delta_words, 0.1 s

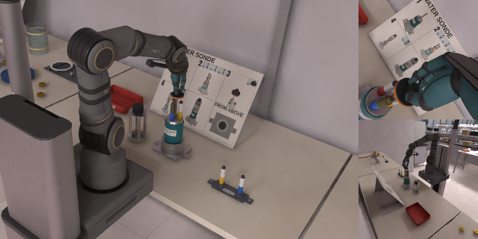R 39 637 1206, 0 100 0, 35 0 94, 10, tips 13 28 104, 21 50 105, 5 50 105. Base. Camera 889, 4 53 85, 100 -7 0

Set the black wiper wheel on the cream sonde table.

R right 38 near 17 close 10t501516494i498491497m500493497 B500500500
